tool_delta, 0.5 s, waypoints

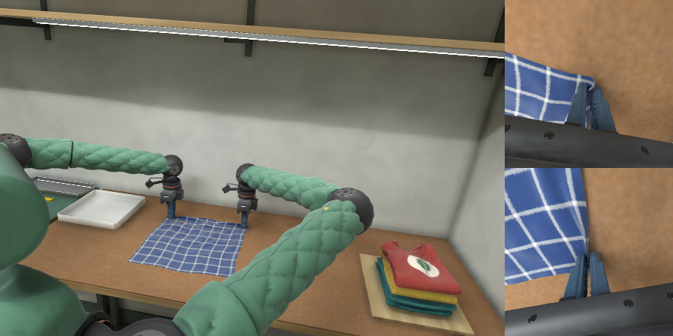R 15 667 1156, 0 100 -1, 15 1 99, 6. L -274 667 1194, 0 100 -1, 15 1 99, 9. Base. Camera 680, 3 35 94, 100 -7 0

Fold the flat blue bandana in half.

R500499500500500500499 L500499498500500500497 B500500500
